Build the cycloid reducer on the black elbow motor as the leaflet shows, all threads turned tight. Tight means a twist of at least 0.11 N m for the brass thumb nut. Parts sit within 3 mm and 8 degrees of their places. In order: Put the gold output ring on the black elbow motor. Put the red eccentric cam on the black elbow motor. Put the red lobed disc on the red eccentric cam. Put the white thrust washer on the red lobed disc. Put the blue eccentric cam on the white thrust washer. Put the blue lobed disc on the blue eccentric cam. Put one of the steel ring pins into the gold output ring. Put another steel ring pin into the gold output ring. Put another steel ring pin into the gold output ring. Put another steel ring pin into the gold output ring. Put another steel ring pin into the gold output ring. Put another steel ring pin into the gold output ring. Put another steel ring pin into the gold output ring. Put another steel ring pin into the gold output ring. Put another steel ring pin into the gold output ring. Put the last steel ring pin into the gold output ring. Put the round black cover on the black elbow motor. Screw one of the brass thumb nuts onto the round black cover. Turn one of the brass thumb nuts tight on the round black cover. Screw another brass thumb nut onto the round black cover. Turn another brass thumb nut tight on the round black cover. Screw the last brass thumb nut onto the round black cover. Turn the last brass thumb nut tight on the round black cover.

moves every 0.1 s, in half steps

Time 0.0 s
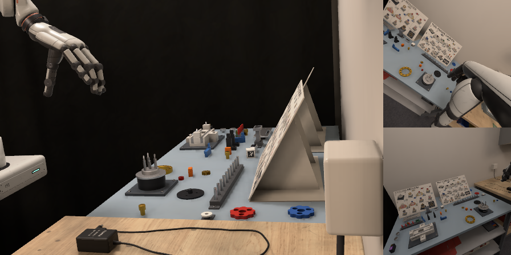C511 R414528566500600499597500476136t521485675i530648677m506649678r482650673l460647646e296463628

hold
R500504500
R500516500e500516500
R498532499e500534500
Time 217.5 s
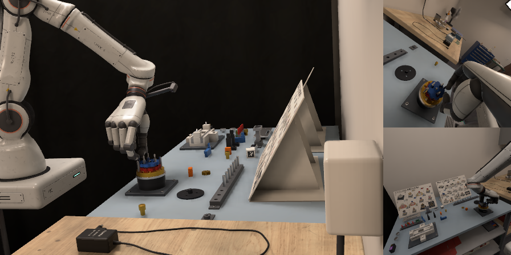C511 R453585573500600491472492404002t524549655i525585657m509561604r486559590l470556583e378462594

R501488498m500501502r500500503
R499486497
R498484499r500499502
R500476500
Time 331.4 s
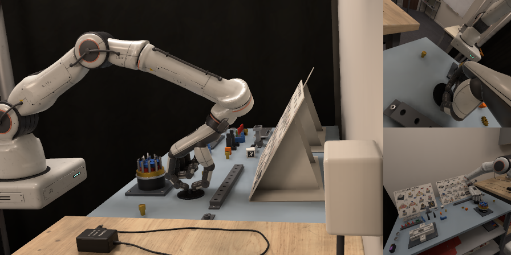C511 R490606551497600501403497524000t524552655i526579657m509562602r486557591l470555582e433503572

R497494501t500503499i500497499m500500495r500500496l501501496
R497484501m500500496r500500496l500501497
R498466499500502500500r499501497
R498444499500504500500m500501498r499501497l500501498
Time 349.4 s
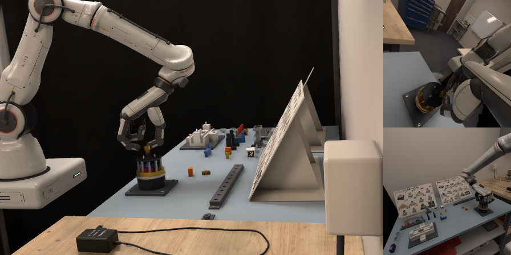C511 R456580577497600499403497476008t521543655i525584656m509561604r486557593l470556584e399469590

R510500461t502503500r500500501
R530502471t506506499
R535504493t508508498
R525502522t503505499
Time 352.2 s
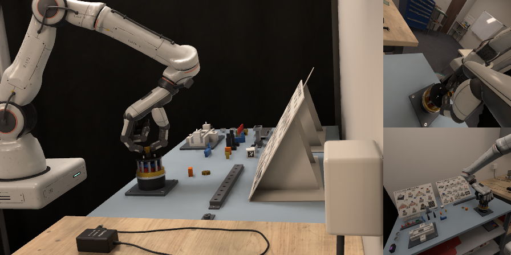C511 R461580573496600499403496476006t524547655i525586657m509562606r486557594l470556584e402470589

R525502522
R506498537t500501500
R483498539t498499500i500496498
R468498528i500492497
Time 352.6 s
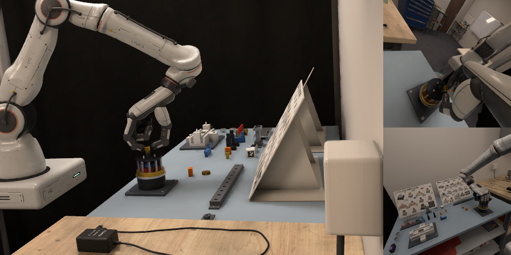C511 R461581579496600499403496476004t525549655i525587657m509562606r486557594l470556584e403471591

R464496498i500494497
R468496473t499499500i500499500
R491498461
R512500462
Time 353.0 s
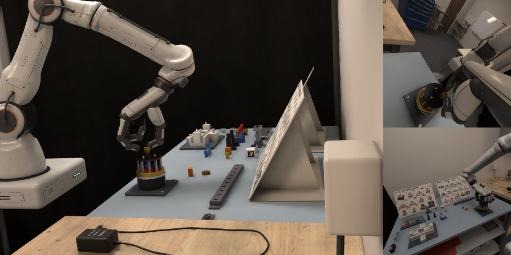C511 R457580576497600499403497476010t518542656i525585657m509562605r486557594l470556584e399469590

R529502473t507506499
R534502493t509508498
R524502521t504505499
R508500536t500501500
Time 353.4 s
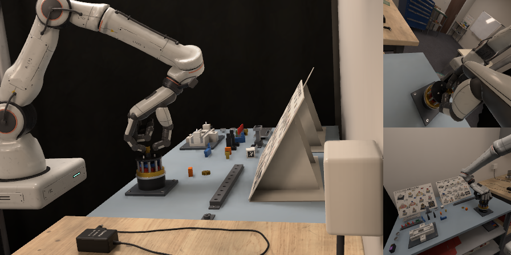C511 R463580575496600499403495477005t526550654i525591658m509562606r486557594l470556584e404472589

R485500539t498499500
R469498526i500492497
R464498498
R467496475i500499499
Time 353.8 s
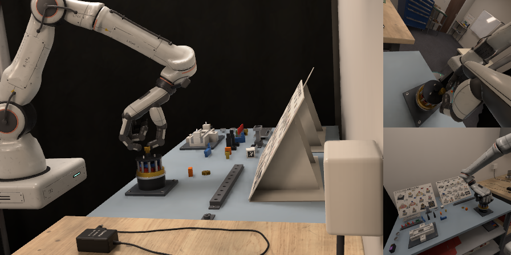C511 R457581578497600499403496476005t524547655i525585656m509562605r486557594l470556584e400470591

R490496463
R512500462
R530502471t507506499i500500501
R534502493t509508498
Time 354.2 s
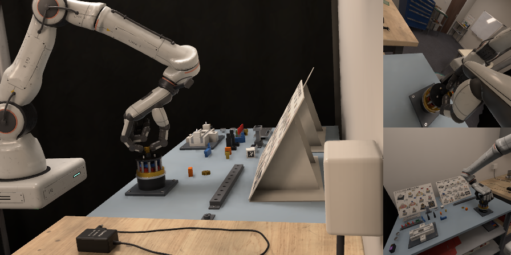C511 R461580573496600499403496476005t524547655i525586657m509562605r486557594l470556584e402471589

R524502521
R508500538t499500500
R483498539i500496498
R468498528i500492497
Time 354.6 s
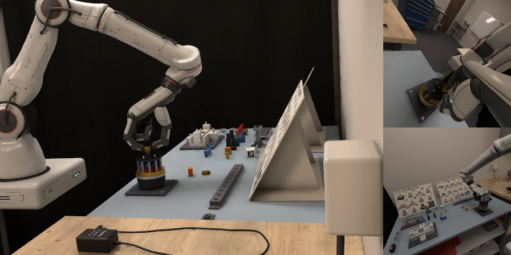C511 R460581579496600499403496476004t525549654i525587657m509562606r486557594l470556584e403471591

R464496498t499499500
R470496474i500499500
R491498461
R511500459t503503499
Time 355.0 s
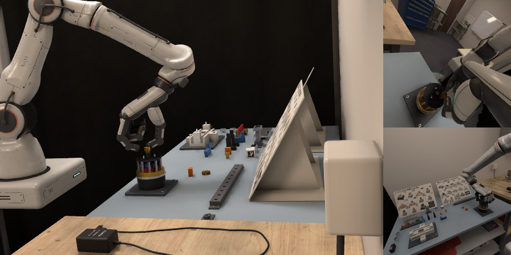C511 R457580576497600499403497476010t517543656i525586657m509562605r486557594l470556584e399469590

R530502471t508505499
R535504493t510508498
R524502521t504504499
R506500537t500501500
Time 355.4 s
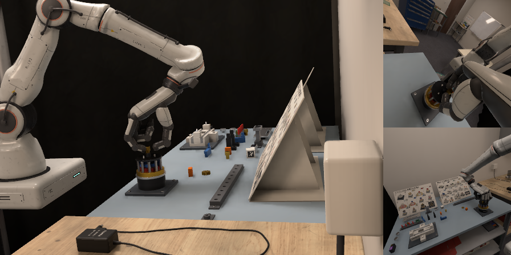C511 R463580575496600499403495477006t527549654i525591658m509562606r486557594l470556584e404472589

R485500541t498499501
R468498528i501492497
R464496498t499499500i501494498
R468496473i500499500
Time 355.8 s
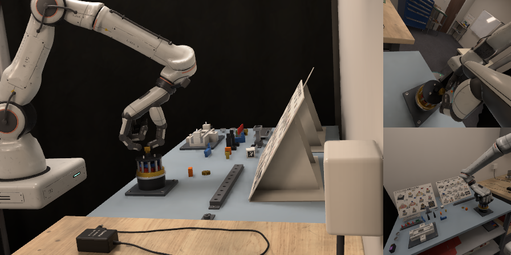C511 R457580579497600499403496476005t523547655i526584656m509562606r486557594l470556584e400470591

R491498461
R512500462
R529502473t507506498
R535502489t509508498
